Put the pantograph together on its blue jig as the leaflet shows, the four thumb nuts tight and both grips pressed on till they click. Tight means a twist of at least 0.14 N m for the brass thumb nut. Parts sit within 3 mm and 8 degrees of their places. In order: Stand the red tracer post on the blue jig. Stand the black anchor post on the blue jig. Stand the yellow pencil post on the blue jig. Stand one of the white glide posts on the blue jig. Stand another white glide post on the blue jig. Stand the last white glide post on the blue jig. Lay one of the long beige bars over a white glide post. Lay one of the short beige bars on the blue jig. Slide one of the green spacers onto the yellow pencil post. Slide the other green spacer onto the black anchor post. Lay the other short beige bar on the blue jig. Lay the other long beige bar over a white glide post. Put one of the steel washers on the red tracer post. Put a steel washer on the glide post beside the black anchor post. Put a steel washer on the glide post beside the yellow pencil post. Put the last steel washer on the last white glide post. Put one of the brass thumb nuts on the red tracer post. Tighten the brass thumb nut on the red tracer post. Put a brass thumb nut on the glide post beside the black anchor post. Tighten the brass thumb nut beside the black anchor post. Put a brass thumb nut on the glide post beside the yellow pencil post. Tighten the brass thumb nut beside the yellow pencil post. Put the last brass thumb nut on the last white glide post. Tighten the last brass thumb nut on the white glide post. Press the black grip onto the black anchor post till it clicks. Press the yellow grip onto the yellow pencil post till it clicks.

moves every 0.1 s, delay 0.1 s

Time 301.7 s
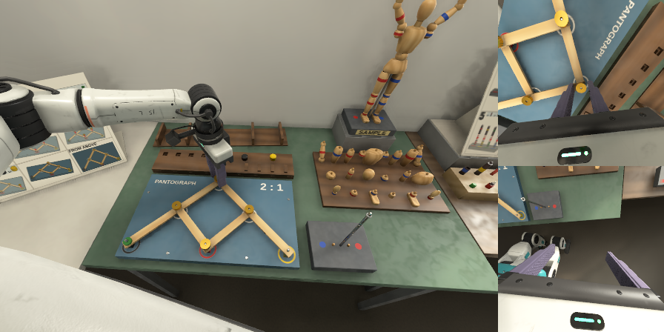C550 R595569257500600500596500472128e631531199 L475629345500600500444500583038e408547314 E516550

L500500500500497500500
L500500500500479500500
L500500500500458500500
L500500500500448500500
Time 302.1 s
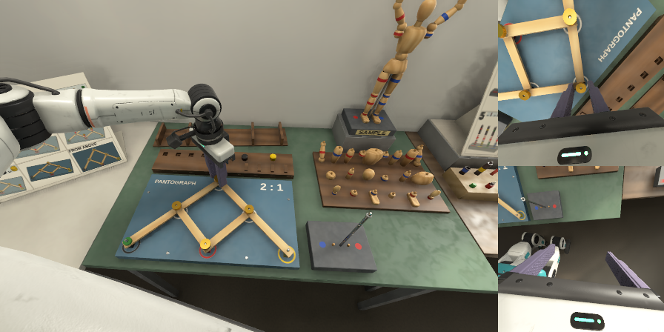C550 R595569257500600500596500472128e631531199 L475629345500600500427500569035e408547314 E516550

L500500500500446500500
L500500500500445500500
L500500500500445500500
L500500500500446500500e500500500
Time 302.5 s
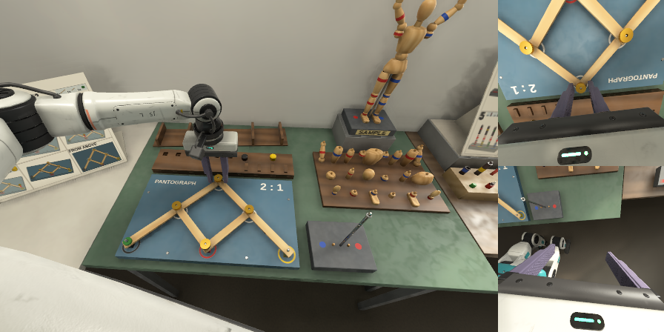C550 R595569257500600500596500472128e631531199 L475629345500600500402500482035e408550313 E516550

L500500500500446500500
L500500500500446500500
L500500500500448500500
L500500500500466500500
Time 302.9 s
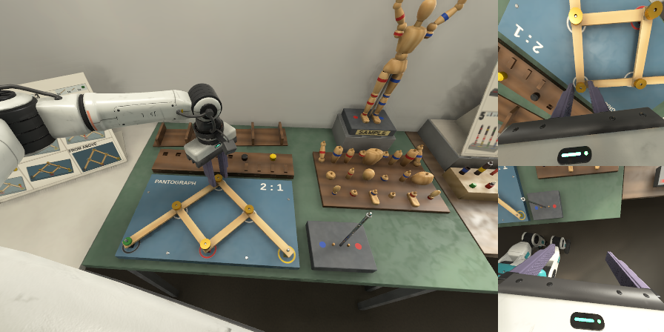C550 R595569257500600500596500472128e631531199 L475629345500600500446500416035e408550313 E516550

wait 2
L500500500500500500500
hold
L500499500500500500497
L500492500500500499497
